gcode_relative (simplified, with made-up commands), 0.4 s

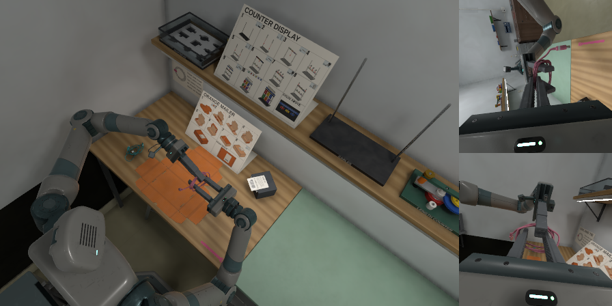R 527 15 1227, -1 100 0, 100 1 1, 40. L 534 -7 1251, 0 -92 -38, 0 38 -92, 6. Base. Camera 70 -391 2308, 49 29 -82, 64 -76 11

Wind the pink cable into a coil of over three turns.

T1 G91 G1 X1.7 Y0.2 Z-0.7 A0.1 B0.0 C-0.2 S36.1
T2 G91 G1 X0.0 Y0.0 Z0.0 A0.0 B0.0 C0.0 S0.0
